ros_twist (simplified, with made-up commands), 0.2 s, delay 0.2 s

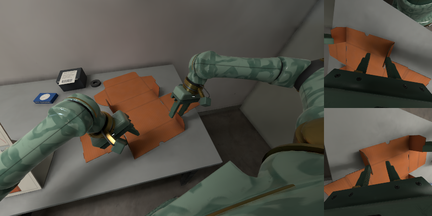R 402 -238 95, 0 39 -92, -3 92 39, 43. L 395 -36 95, 2 -39 -92, -3 92 -39, 44. Base. Camera 163 -35 504, 55 -31 -77, -49 -87 0

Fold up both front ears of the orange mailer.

right_twist: {linear: {x: 0.000, y: 0.051, z: -0.088}, angular: {x: 0.00, y: 0.00, z: 0.00}}
right_gripper: {position: 0.045}
left_twist: {linear: {x: 0.001, y: -0.053, z: -0.092}, angular: {x: 0.00, y: 0.00, z: 0.00}}
left_gripper: {position: 0.045}
cmd_vel: {linear: {x: 0.001, y: -0.001}, angular: {z: 0.00}}
